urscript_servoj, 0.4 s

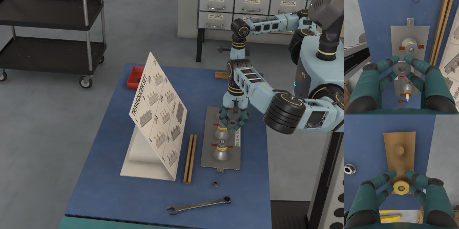R joints 103 112 -107 129 -97 89 -65, 295 -434 25, 0 0 -100, -11 -99 0, 16, tips 19 -18 129, 19 15 128, -19 24 131, -19 -25 131. L joints 121 42 -106 124 -68 83 71, 362 112 137, 0 0 -100, 99 -11 0, 8, tips 20 12 129, 19 -12 129, -19 -15 130, -19 15 130. Torso joints 592. Base. Camera 565 1517 1164, 1 -82 -58, -100 -2 2
servoj([1.7984, 1.9543, -1.8701, 2.2569, -1.6933, 1.5580, -1.1401]) # right
rq_move(219) # right
set_thumb([0.019, -0.018, 0.129]) # right
set_index([0.019, 0.015, 0.128]) # right
set_middle([-0.019, 0.024, 0.131]) # right
set_ring([-0.019, -0.025, 0.131]) # right
servoj([2.1091, 0.7407, -1.8479, 2.1587, -1.1943, 1.4438, 1.2325]) # left
rq_move(237) # left
set_thumb([0.020, 0.012, 0.129]) # left
set_index([0.019, -0.012, 0.129]) # left
set_middle([-0.019, -0.015, 0.130]) # left
set_ring([-0.019, 0.015, 0.130]) # left
set_torso([0.592])
set_base([0.000, 0.000, 0.0000])

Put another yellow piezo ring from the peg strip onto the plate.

servoj([1.8032, 1.9547, -1.8584, 2.2597, -1.6843, 1.5720, -1.1388]) # right
rq_move(189) # right
set_thumb([0.019, -0.023, 0.131]) # right
set_index([0.019, 0.023, 0.132]) # right
set_middle([-0.019, 0.023, 0.132]) # right
set_ring([-0.019, -0.022, 0.132]) # right
rq_move(254) # left
set_thumb([0.019, 0.006, 0.126]) # left
set_index([0.019, 0.000, 0.125]) # left
set_middle([-0.019, -0.002, 0.125]) # left
set_ring([-0.019, 0.002, 0.125]) # left
